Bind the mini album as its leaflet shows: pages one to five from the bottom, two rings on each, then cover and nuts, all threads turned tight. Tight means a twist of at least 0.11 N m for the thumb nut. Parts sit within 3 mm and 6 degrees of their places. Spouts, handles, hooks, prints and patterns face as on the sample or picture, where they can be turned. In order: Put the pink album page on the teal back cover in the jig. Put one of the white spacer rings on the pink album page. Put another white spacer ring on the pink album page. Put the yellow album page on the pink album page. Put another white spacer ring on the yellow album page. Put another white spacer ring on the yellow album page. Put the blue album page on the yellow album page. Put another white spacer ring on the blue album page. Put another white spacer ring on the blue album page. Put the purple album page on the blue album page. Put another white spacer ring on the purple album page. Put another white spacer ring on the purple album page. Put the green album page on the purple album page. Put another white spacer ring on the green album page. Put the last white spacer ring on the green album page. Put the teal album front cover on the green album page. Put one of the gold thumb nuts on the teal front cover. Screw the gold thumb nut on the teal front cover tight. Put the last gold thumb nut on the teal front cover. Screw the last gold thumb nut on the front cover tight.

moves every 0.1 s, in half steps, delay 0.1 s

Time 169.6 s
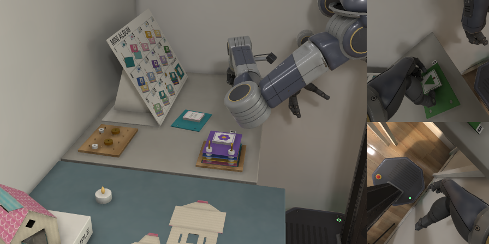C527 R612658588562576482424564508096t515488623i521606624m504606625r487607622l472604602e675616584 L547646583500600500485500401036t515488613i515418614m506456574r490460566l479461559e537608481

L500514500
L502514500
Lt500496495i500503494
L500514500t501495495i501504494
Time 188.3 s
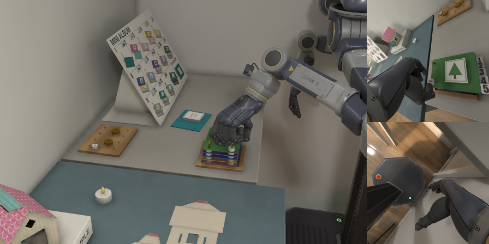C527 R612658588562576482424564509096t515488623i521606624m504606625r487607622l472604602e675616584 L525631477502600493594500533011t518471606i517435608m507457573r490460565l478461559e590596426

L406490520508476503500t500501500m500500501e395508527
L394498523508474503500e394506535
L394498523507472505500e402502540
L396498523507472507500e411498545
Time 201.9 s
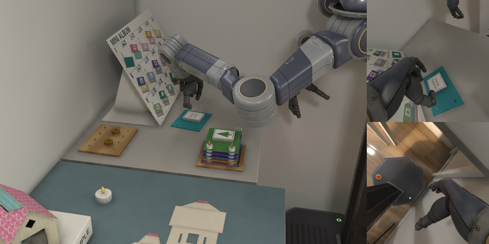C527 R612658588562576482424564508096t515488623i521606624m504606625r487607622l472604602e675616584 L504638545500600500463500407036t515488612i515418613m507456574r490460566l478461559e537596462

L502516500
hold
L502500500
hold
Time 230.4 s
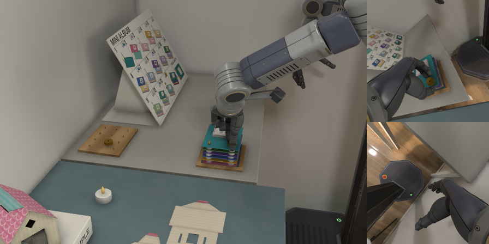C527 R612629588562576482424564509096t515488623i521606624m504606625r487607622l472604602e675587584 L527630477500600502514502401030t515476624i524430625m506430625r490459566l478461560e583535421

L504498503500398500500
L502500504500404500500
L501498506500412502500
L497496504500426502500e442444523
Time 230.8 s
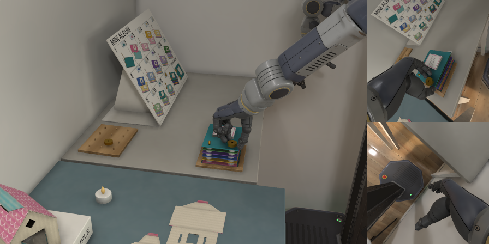C527 R612629588562576483424564509096t515488623i521606624m504606625r487607622l472604602e675587584 L528630478499600502577502436030t515476624i524430625m506430625r490459566l478461560e583521423

L498498498498446502500e467480512
L501502496498460500500e488504501
L502500500500466500500e492514501
L500498502498466500500e496516497
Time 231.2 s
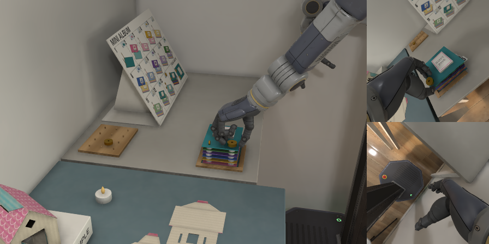C527 R612629588562576483424564509096t515488623i521606624m504606625r487607622l472604602e675586584 L528630478498600501594502466030t515476624i524430625m506430625r490459566l478461560e578520424

L500498502498464500500e500528496
L499498504500442500500e509562489
R500500502 L499498504500414500500
L502500502500400500500e474616503
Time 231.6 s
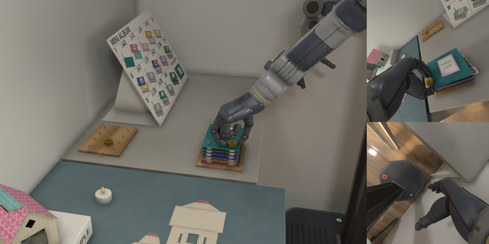C527 R612629588562576482424564509096t515488623i521606624m504606625r487607622l472604602e675587584 L528630478498600500599502511030t515476624i524430625m506430625r490459566l478461560e578532422

L502500502498396500500
L498500502498396500500e452632536
L499500504498396500500e446618551
L499498504498394500500e451606559
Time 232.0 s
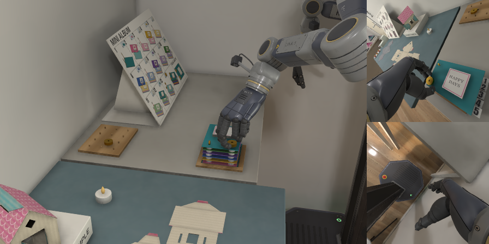C527 R612629588562576483424564509096t515488623i521606624m504606625r487607622l472604602e675586584 L528630478499600499562501578030t515476624i524430625m506430625r490459566l478461560e569559429

L498498502498396500500e465596561
L500500502498412500500e460550547
L500500502498432500500e447494529
L498498500498460502500e459476513
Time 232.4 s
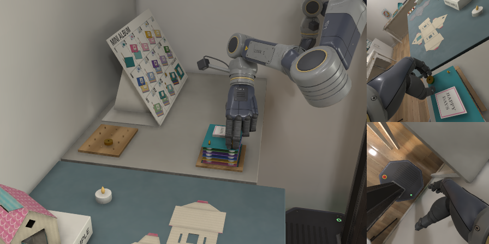C527 R612629588562576482424564508096t515488623i521606624m504606625r487607622l472604602e675587584 L528630478500600498501502600030t515476624i524430625m506430625r490459566l478461560e560570439

L498498500500484500500
hold
hold
L502500498
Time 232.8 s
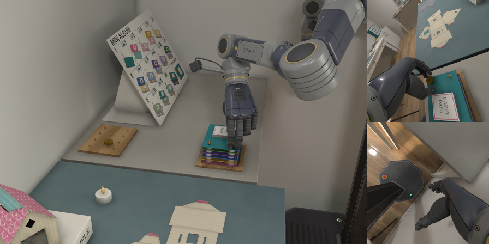C527 R612629588562576482424564508096t515488623i521606624m504606625r487607622l472604602e674587584 L527630478501600498494502600030t515476624i524430625m506430625r490459566l478461560e558568439

L501500496t500496500i500504500m500504500
L502500498t500495500i500505500
Li500505500m500505500
Lt500496500i500505500m500505500
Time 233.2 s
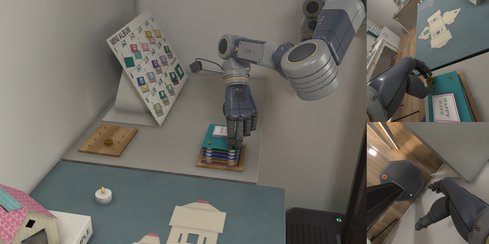C527 R612629588562576482424564509096t515488623i521606624m504606625r487607622l472604602e674587584 L527630478501600498494502600022t515472624i524434625m506434625r490459566l478461560e558568439

Lt500496500i500504500m500505500
Lt500497499i500502499m500501499
Lt501490497i499504498m500503498r500500497l501500498
Lt501484495i499507498m499506497
L502498500500504502500t501485495i499507498r500500497l501500497
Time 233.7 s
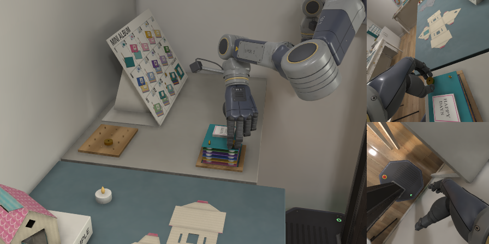C527 R612629588562576482424564509096t515488623i521606624m504606625r487607622l472604602e674587584 L527630478501600498494502600018t515469624i524436625m506436625r490459565l479461559e558568439

L502500500500524502500t501485495i499509497m500508497r500500497l501500497
L502500500500550500500m500508497r500500497e500458480
L502500500500576500500i498508498r500500497l501500498
L502500500500594500500r500500497l500500498e511414462
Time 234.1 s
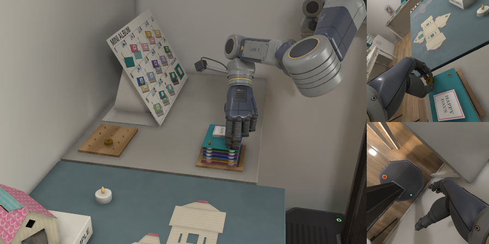C527 R612629588562576482424564508096t515488623i521606624m504606625r487607622l472604602e674586584 L527630478500600498521502598016t515468624i524438625m506437625r490459561l479461556e559560435

L502500500500602500500
L502500500500602500500r500499497l500500498
L504500500502602500500e579422454
L502500500502604500500e613444452
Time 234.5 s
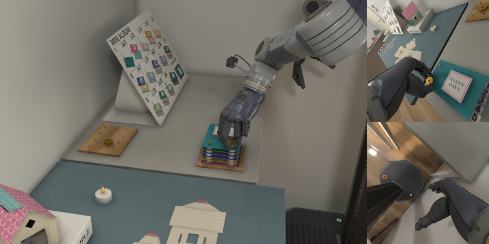C527 R612629588562576482424564508096t515488623i521606624m504606625r487607622l472604602e675587584 L528630478499600499583502556016t515469624i523438625m506438624r490459558l479461553e569540425

L500500500500604502500m500506498r499499498l500499499
L500500500500604502500
L500500500502604500500
L500500500502604500500r500498499l500499499
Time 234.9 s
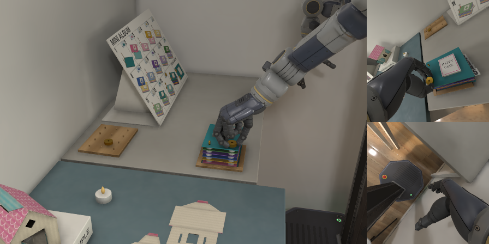C527 R612629588562576482424564509096t515488623i521606624m504606625r487607622l472604602e674587584 L528630477498600500598502480016t515468624i523437625m506437625r490458556l479460552e582524422

L498500500502604500500
L498500500502604500500e490504501
L498500500502602500500
L500500500500602500500
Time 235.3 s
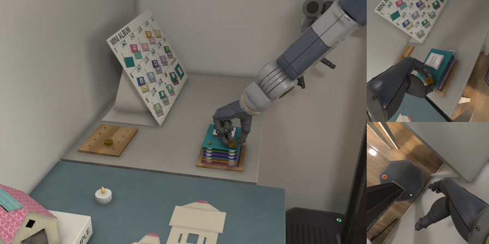C527 R612629588562576482424564509096t515488623i521606624m504606625r487607622l472604602e674587584 L528630477499600501554502416016t516468623i523437625m506437625r490457556l478459551e580523423

L498500502500604500500
L497500504502604500500e437538516
L497500504500602498500
L499502504500602498500e427534531
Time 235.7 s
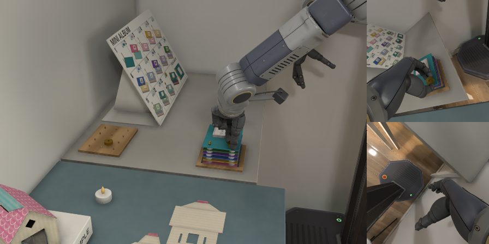C527 R612629588562576482424564509096t515488623i521606624m504606625r487607622l472604602e675587584 L528630477500600502478502402016t516468624i523437625m506437625r490457556l478459551e566529427

L499502504500604500500e428534537
L499500504500604500500t499486496l500499500
L499500506500604500500
L501502506500604500500
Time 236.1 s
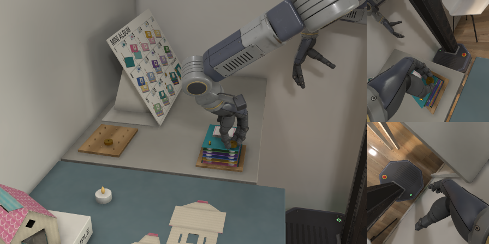C527 R612629588562576482424564509096t515488623i521606624m504606625r487607622l472604602e675587584 L527630477502600501415502447016t515468624i523437625m506437625r490457556l478458551e550533436

L501502506500604500500e442502554
L501500508500604500500
L503502508500604500500e461494545
L503502508500600500500e477506527
